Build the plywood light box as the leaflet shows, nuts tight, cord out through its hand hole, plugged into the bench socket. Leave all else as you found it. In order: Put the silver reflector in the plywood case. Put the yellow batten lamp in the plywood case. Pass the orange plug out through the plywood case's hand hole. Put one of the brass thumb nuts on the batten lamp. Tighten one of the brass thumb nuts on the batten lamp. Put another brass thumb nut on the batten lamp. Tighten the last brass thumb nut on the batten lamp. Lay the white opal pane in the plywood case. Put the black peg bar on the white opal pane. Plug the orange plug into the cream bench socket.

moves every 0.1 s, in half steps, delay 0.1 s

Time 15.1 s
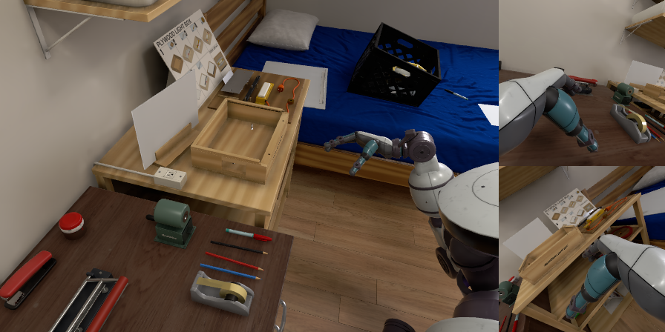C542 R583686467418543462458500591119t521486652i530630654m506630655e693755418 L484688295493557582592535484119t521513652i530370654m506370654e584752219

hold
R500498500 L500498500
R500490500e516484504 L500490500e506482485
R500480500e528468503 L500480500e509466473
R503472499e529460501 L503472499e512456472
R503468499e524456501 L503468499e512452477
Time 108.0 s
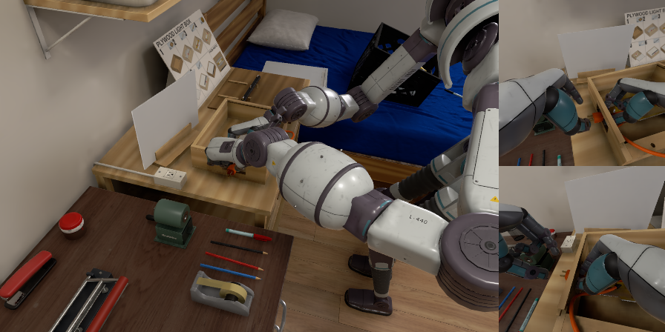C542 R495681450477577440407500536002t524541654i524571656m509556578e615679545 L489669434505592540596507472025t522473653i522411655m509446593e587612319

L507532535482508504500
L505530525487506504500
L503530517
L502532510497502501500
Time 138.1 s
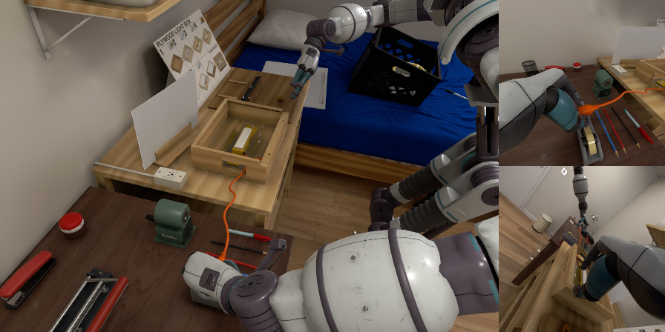C542 R546656519471593476466467412025t522526653i522590655m509554593e651619632 L488671348509584553597505474010t522465653i524425655m509444578e602568306

R488500537503536472500e508538484
R486500540502540474500e510538485
R486500545501542476500e513538484
R484500548500544478500e514534485
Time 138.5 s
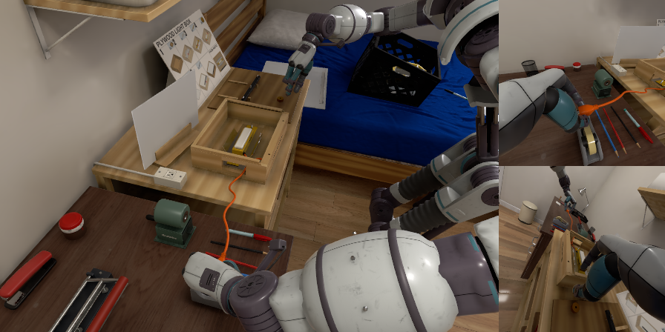C542 R544656528485597483437477426025t522526653i522590655m509554593e653627629 L488671348509584553597506474010t522465653i524425655m509444578e603568306

R485500551499546479500e515534483
R487500552500546482500e515534483
R488500554499546484500e517530484
R491498554498546486500e516528486
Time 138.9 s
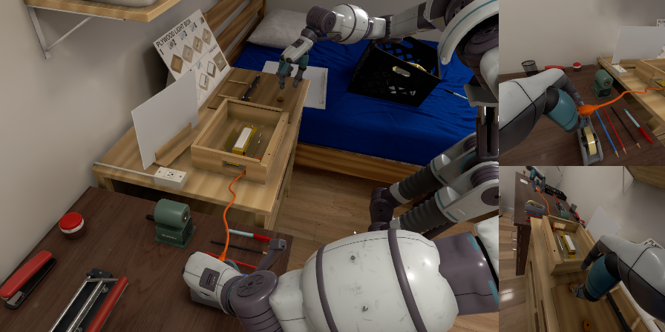C542 R541656540494599485413487452025t522526653i522590655m509554593e657634625 L488671348509584553597506474010t522465653i524425655m509444578e602568306

R492498554497544487500e516526486
R493500553497542489500e516526486
R494498551496542491500e515522488
R496500547497538492500e513520488
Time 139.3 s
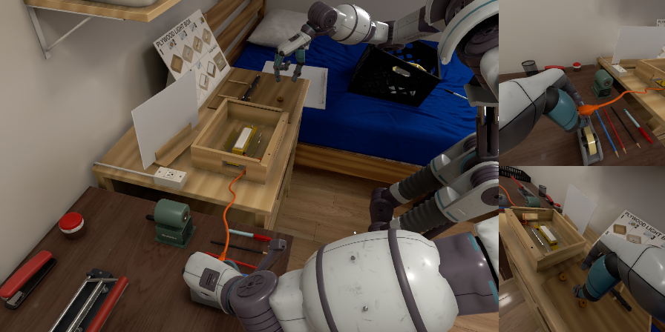C542 R540656551497598483402494483025t522526653i522590655m509554593e660639622 L488671348509584553597506474010t522465653i524425655m509444578e602568306

R500500545498534495500e513518488
R500498540498532495500e512516490
R501498534497528496500e509514491
R501498530497522496500e508510493
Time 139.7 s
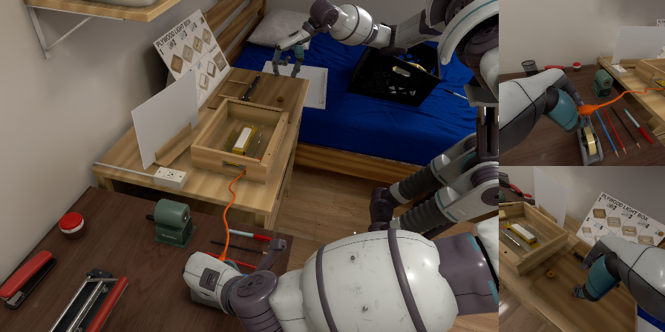C542 R540655561497598480400498507025t522526653i522590655m509554593e663643620 L488671348509584553597506474010t521465653i524425655m509444578e603568306

R502502523499518497500e505508494
R502500519501514498500e504506497
R501500512501510498500e501504498
R499500506
